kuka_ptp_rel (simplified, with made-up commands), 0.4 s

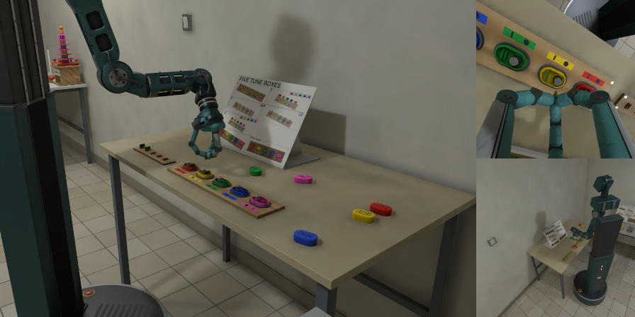R joints -29 8 82 -39 -88 -101, 405 107 67, -9 -4 -100, -63 78 3, 3, tips 0 -12 136, 7 4 136, -8 5 136. Torso joints 810. Base. Camera 552 -1157 495, -4 95 -32, 100 4 0

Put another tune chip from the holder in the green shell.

PTP_REL {A1 14.43, A2 0.44, A3 -2.55, A4 1.35, A5 14.42, A6 -9.42}
GRIP(0.0)
